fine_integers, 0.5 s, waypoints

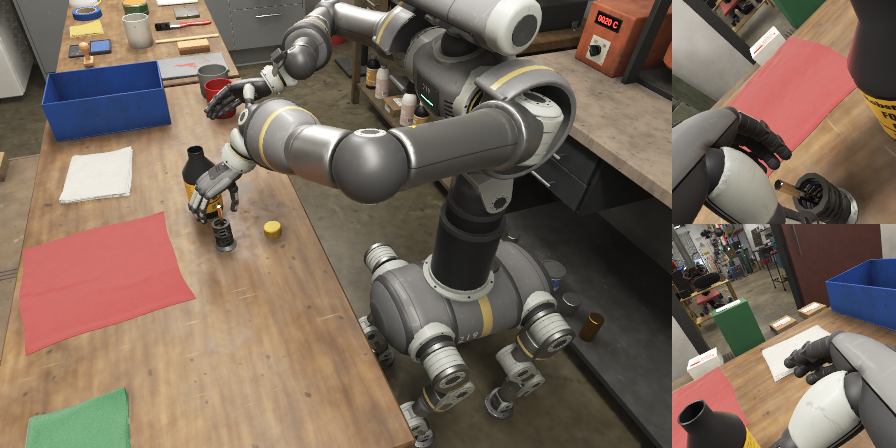R 575 -212 180, 62 61 -50, 70 -71 0, 81, tips 12 -11 103, 18 89 104, 3 90 105, -11 90 102, -24 88 86. L 642 -6 92, 0 0 -100, -100 0 0, 46, tips 13 -10 105, 17 -69 105, 3 -69 105, -11 -70 102, -23 -71 92. Camera 675 760 696, -26 -71 -66, -94 34 1
57550,-21189,18032,-22525,-9229,-12975,8060,1245,-1115,10293,1771,8878,10395,309,8979,10544,-1066,8981,10221,-2369,8764,8589,64173,-614,9247,-22217,22203,34,4638,1266,-1023,10484,1745,-6919,10537,332,-6923,10513,-1060,-7022,10235,-2268,-7137,9159

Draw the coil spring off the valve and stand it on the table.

57546,-21185,18060,-22523,-9231,-12983,8060,1248,-1105,10296,1843,8951,10406,315,8998,10541,-1058,8961,10223,-2339,8756,8568,64092,-628,5375,-22210,22197,21,3410,1273,-1630,10439,1744,-6163,10518,335,-6253,10523,-1058,-6312,10238,-2359,-6395,9162
